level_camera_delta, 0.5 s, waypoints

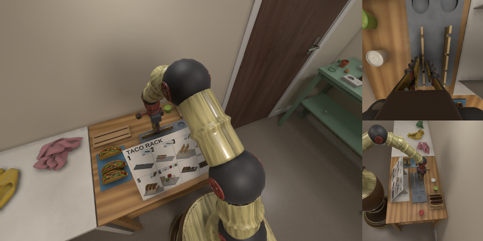R -139 823 544, 0 100 0, 41 0 -91, 18. Base. Camera 887, 0 80 60, 100 0 0

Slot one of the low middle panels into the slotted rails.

R526433540499465500500 B500500500
